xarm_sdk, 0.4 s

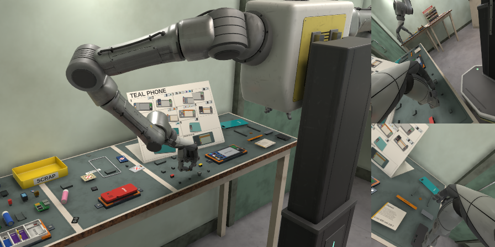R 370 -467 131, 0 0 -100, 100 -3 0, 104, tips 9 -10 133, 25 112 135, 7 113 135, -11 113 131. L 358 104 41, -7 -4 -100, 10 99 -5, 0, tips 18 -41 122, 19 -61 123, 7 -47 77, -11 -43 68. Base. Camera -518 901 697, 69 -62 -37, -66 -75 2
right.set_servo_cartesian([369.6, -466.9, 131.3, -179.8, 0.1, 88.1])
right.set_gripper_position(850)
right.move_thumb(8.8, -10.0, 133.1)
right.move_index(24.9, 112.3, 134.9)
right.move_middle(6.5, 112.7, 135.3)
right.move_ring(-11.4, 113.1, 131.3)
left.set_servo_cartesian([357.7, 104.4, 40.7, -177.2, -3.8, 173.8])
left.set_gripper_position(0)
left.move_thumb(18.0, -40.6, 122.3)
left.move_index(19.0, -60.9, 123.5)
left.move_middle(6.9, -46.8, 76.8)
left.move_ring(-10.7, -43.3, 68.4)
base.move(0.0, 0.0, 0.0)

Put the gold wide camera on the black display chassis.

right.set_servo_cartesian([369.9, -467.5, 130.9, -179.8, 0.0, 88.1])
right.move_index(24.9, 112.2, 134.9)
right.move_middle(6.5, 112.7, 135.4)
right.move_ring(-11.4, 113.1, 131.4)
left.set_servo_cartesian([374.8, 5.1, 40.4, -173.3, -10.3, 179.1])
left.set_gripper_position(5)
left.move_thumb(17.9, -42.3, 121.6)
left.move_index(19.2, -59.1, 122.6)
left.move_middle(6.9, -46.8, 76.3)
left.move_ring(-10.7, -43.9, 67.9)
base.move(0.1, 0.0, 0.0)
